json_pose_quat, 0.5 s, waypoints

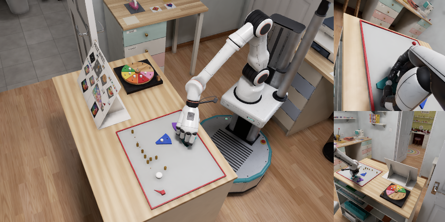R 561 -55 10, 3 1 -100, 86 50 3, 6, tips 24 46 155, 26 84 156, 9 62 105, -14 57 93, -30 56 84. Base. Camera 1360 394 1267, -52 -40 -75, -65 75 5
{"arm": {"position": [0.561, -0.055, 0.010], "rotation": [0.011, 0.499, 0.866, 0.013], "gripper": 0.006, "thumb": [0.024, 0.046, 0.155], "index": [0.026, 0.084, 0.156], "middle": [0.009, 0.062, 0.105], "ring": [-0.014, 0.057, 0.093], "little": [-0.030, 0.056, 0.084]}, "base": [0.000, 0.000, 0.000]}

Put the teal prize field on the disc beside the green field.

{"arm": {"position": [0.560, -0.055, 0.007], "gripper": 0.000, "thumb": [0.025, 0.057, 0.150], "index": [0.027, 0.072, 0.152], "middle": [0.009, 0.062, 0.100], "ring": [-0.014, 0.057, 0.089], "little": [-0.029, 0.056, 0.080]}}
